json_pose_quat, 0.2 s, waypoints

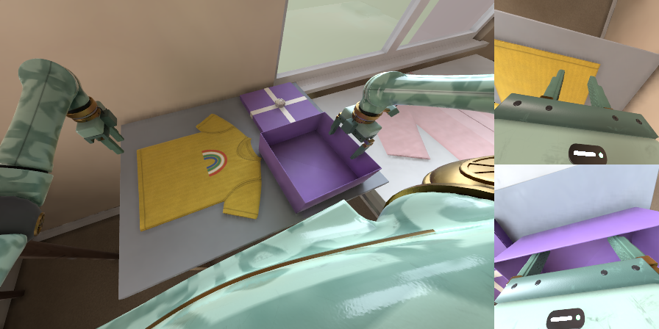R 336 -498 76, 0 0 -100, -100 5 0, 110. L 617 203 120, 0 0 -100, 100 -6 0, 45. Base. Head -25 58. Camera 139 -29 533, 48 -22 -85, -42 -91 0
{"right": {"position": [0.336, -0.498, 0.076], "rotation": [0.002, 0.688, -0.725, 0.001], "gripper": 0.110}, "left": {"position": [0.617, 0.203, 0.120], "rotation": [0.000, -0.728, -0.686, 0.002], "gripper": 0.045}, "base": [0.000, 0.000, 0.000], "head": [-0.435, 1.011]}

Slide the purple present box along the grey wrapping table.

{"right": {"position": [0.335, -0.513, 0.076], "rotation": [0.002, 0.688, -0.726, 0.001]}}
